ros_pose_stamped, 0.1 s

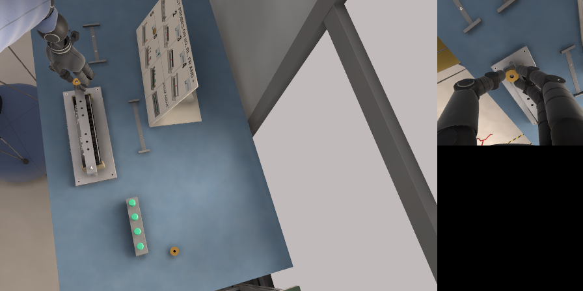R 527 -112 965, -1 0 -100, 96 -26 -1, 17, tips 0 -20 176, 15 20 178, -15 19 178. Base. Camera 876 -683 2002, 13 36 -93, 99 6 16
pose: {position: {x: 0.5269, y: -0.1117, z: 0.9645}, orientation: {x: -0.795, y: -0.606, z: 0.004, w: 0.001}}
gripper: {position: 0.0171}
thumb: {thumb_x: 0.0000, thumb_y: -0.0202, thumb_z: 0.1762}
index: {index_x: 0.0152, index_y: 0.0195, index_z: 0.1778}
middle: {middle_x: -0.0152, middle_y: 0.0192, middle_z: 0.1780}
base: {forward: 0.0000, left: 0.0000, turn_left: 0.000}

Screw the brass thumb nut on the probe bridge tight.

pose: {position: {x: 0.5271, y: -0.1102, z: 0.9643}, orientation: {x: -0.887, y: -0.462, z: 0.004, w: 0.003}}
gripper: {position: 0.0000}
thumb: {thumb_x: 0.0000, thumb_y: 0.0014, thumb_z: 0.1662}
index: {index_x: 0.0152, index_y: 0.0024, index_z: 0.1708}
middle: {middle_x: -0.0152, middle_y: 0.0012, middle_z: 0.1706}
base: {forward: -0.0001, left: 0.0000, turn_left: 0.000}
